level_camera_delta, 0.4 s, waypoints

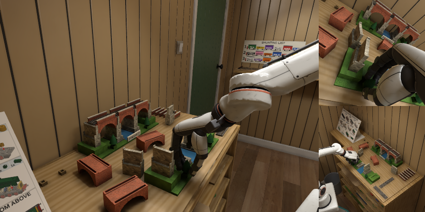R 93 365 523, -2 100 1, -68 -2 73, 20, tips 22 46 177, 34 87 178, 9 87 178, -14 61 80, -31 59 72. Base. Camera 417, 1 32 95, 100 -2 0

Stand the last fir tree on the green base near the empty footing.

R500500500500500500505t500497500i500504500m500503500r499500500l501499501 B500500500
